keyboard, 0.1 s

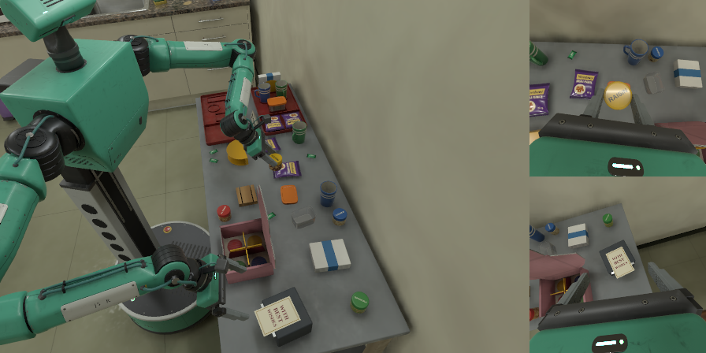R -97 782 345, 64 77 5, 9 0 -100, 110. L -12 838 876, 60 80 3, 3 2 -100, 50. Base. Camera 1045, -4 73 68, 100 5 0

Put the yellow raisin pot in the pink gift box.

L> a18 f5 s14 q1 x4
